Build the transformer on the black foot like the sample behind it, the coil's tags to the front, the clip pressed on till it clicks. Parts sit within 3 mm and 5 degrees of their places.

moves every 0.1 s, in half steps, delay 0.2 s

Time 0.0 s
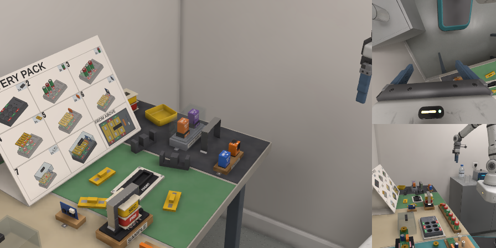C533 R615644510500600500428500430110e612541429

hold
B502500501
B509500504
B518500508
B527500514
B534501520
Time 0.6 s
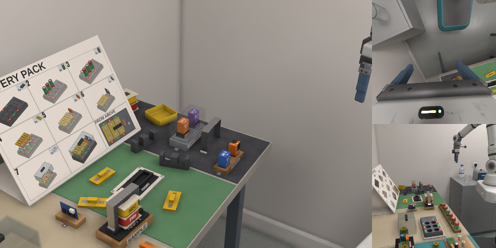C533 R613644512499600500428499430110e609541431

B542501525
B548501529
B552502531
B553502533
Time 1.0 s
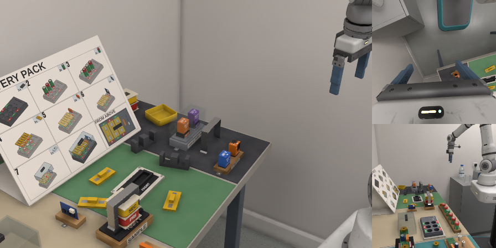C533 R597644523500600500431499428110e596541442

R500500500 B553502534
B551503532
B548503531
B543504527
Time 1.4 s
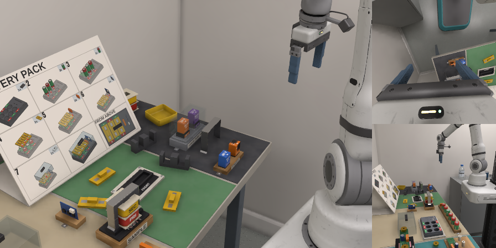C533 R573644537500600500436499423110e579541455

B536504520
B529504513
B520505505
B510505498
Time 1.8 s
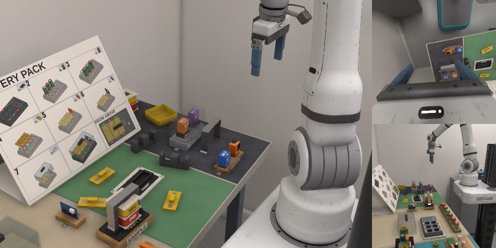C533 R554644545500600499442499419110e565541464

hold
hold
hold
hold
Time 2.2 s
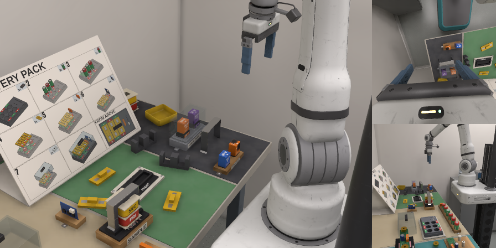C533 R551644546500600500442499419110e562541466

hold
hold
hold
R500500500
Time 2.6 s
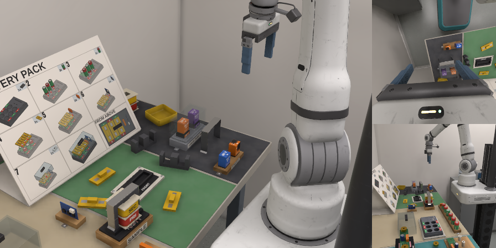C533 R551644546500600500442499419110e562541466

hold
hold
R470508499500502500488 B500500500
R438518498
R407530495500504500500
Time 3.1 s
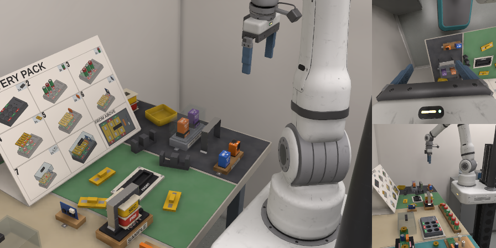C533 R550644546500600500441499419110e562541466

R394536494
R387540493500504500500
R385542494501506501500
R387546493501506501500
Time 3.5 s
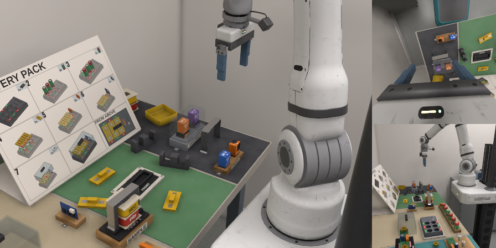C533 R530651545500600500440500420098e556543471

R390548493500506503500
R391552494499504501500
R392558495500504500500
R394562494501504501500
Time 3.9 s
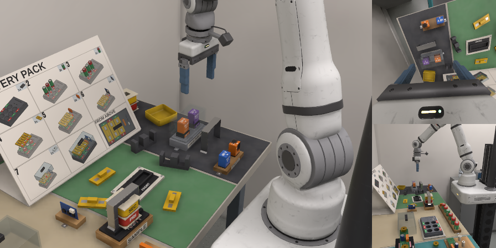C533 R508661543500600500436500423098e545547478

R400568494501506501500
R407574495500506503500
R415582495499506501500
R431586496501504501500
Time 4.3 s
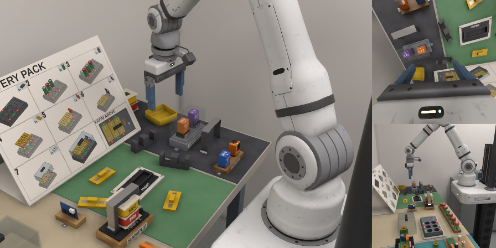C533 R487674542500600500434500425098e531555486

R450584496501504501500
R473568499
R489550500
R497526500500502500500
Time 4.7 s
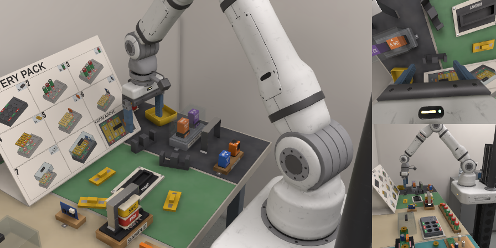C533 R477691541500600500432500427098e520565493

hold
R500500500
hold
hold
R501514501
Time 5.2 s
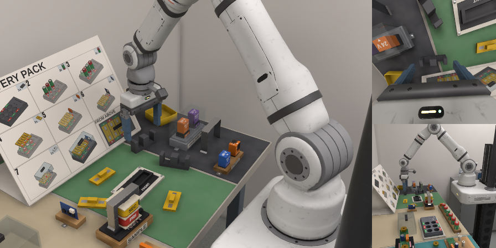C533 R476694541500600500431500428098e518567495

R503528503501498501500
R503540503
R501538501
R500530500
R500518500500500500460
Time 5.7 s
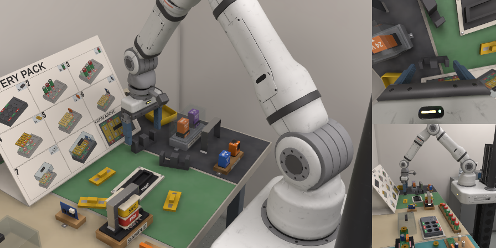C533 R476700542500600501431500427098e516571497

R500510500500500500460
R500504500500500500460
R500502500500500500460
R500500500500500500460
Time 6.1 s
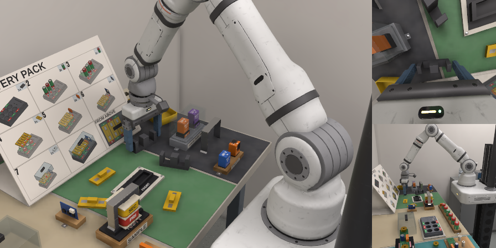C533 R476704542500600500431500427086e515572499

R500500500500500500490
R500500500500500500490
R500500500500500500490
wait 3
R500470494500498500500
R501440484500494500500
R498418456501490501500
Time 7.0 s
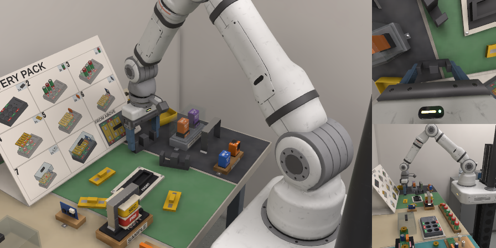C533 R476704542500600500431500427079e516571498

R499422426500488500500
R496438401500486500500
R496460390500486500500
R496486381500486500500
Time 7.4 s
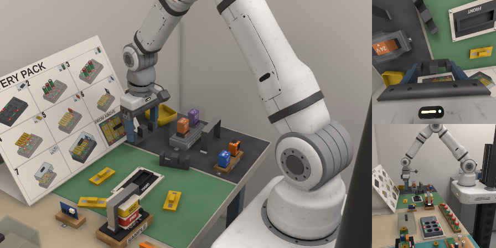C533 R476689532499600501437500423079e521560485

R496506384500486500500
R496528395500486500500
R498544417499488501500
R498548448499490501500
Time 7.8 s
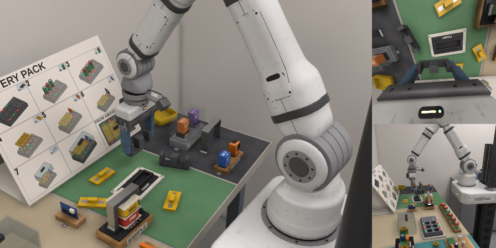C533 R476687508499600502445501417079e521554474

R498542473
R500526492500496500500
R500512497
hold
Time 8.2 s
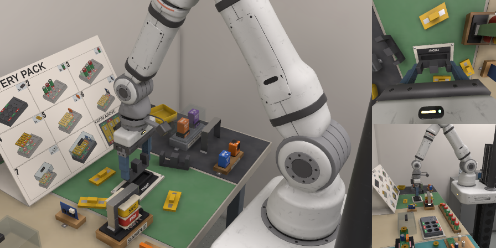C533 R475696499499600501449501414079e516557473

hold
hold
R503504500499502499500
R506512500
R504514501
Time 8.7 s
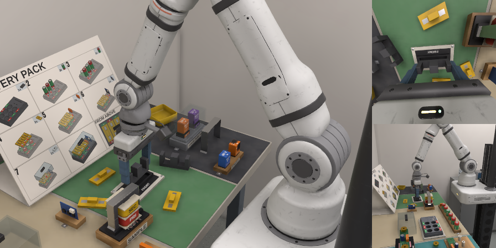C533 R475697499499600502450501413079e516557474

R503512500
R500508500
R500508500
R500510500
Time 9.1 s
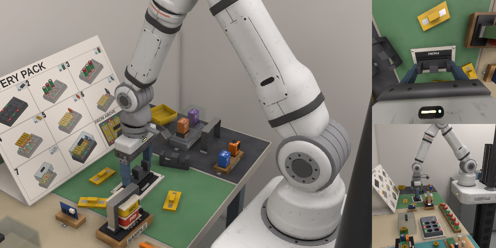C533 R476700499500600501449500414079e514559475

R500510500
R501508499
R500504500
hold
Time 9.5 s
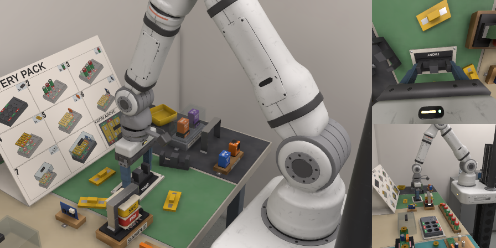C533 R476702499499600501450501414079e512560476

hold
R500502500500500500519
hold
hold
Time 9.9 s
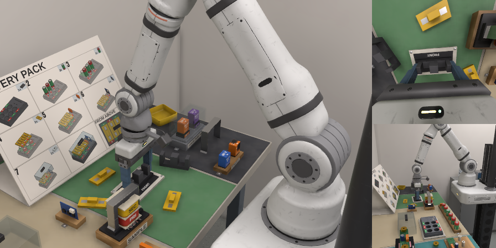C533 R476702499500600501450500414079e512561476

hold
hold
hold
hold
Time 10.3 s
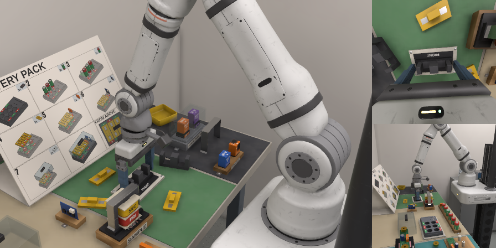C533 R476703499500600501450500414098e512561476

hold
R501470501
R506440503500498500500
R527420518500486500500
R548420539501472499500
R552428567500462497500
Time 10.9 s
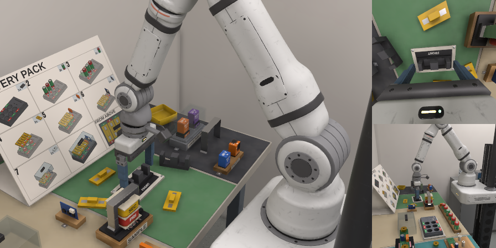C533 R477695499499600501451500413098e519555473

R542438586499460499481
R526452599499462499500
R515462607500462500500
R505472612501462499500
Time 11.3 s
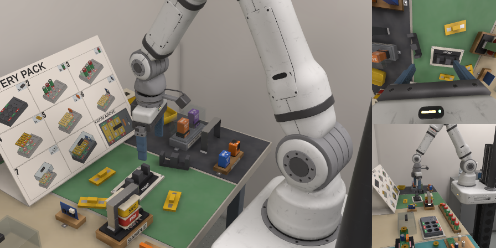C533 R486681513499600500474500403091e531550475

R500478615501462499500
R493484616501462499500
R488488615501462499500
R483494615501460499500
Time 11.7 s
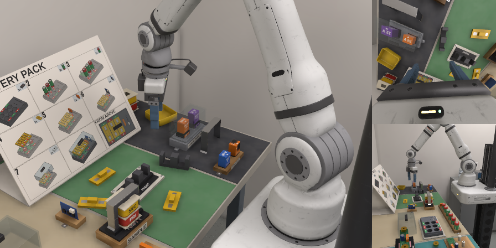C533 R486676536500600500500500400079e531555485

R479500613500460500500
R473506613500462500500
R470508611501462501500
R464514608503462500500
